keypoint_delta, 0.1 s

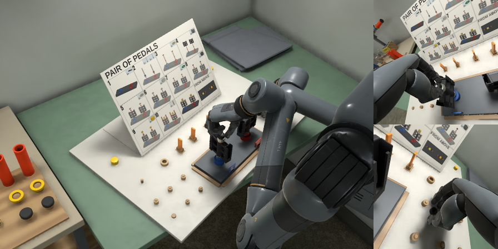R 262 1016 1090, 0 100 0, -64 0 77, 27, tips 16 25 124, 25 68 125, 6 68 124, -13 40 67. L 108 883 854, 0 100 0, 93 0 -37, 12, tips 17 -31 124, 24 -58 126, 6 -61 125, -13 -40 67. Base. Camera 1045, 0 71 71, 100 0 0

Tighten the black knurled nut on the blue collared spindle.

R500500500t501501500i500500500m500500500r500500500 L500501500490500503511500495t503477491i499510495m500512494r500500497
